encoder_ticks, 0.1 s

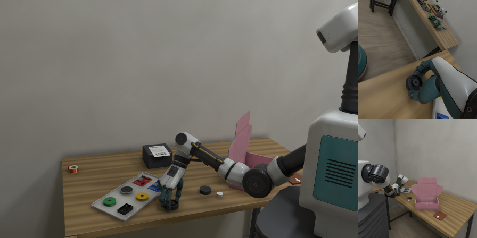R joints 40 -9 69 30 -102 -77, 543 -52 820, 0 0 -100, -1 100 0, 41, tips 15 18 124, 24 74 125, 6 74 126, -10 40 58, -21 40 53. Torso joints 342. Base. Camera -90 803 1510, 56 -77 -32, -80 -60 4
2505,1944,2831,2393,892,1168,41,15,18,124,24,74,125,6,74,126,-10,40,58,-21,40,53,342,0,0,2048

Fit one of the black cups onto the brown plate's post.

2513,1942,2865,2397,856,1192,26,16,36,121,23,66,124,6,65,123,-10,41,57,-21,40,52,342,0,0,2048
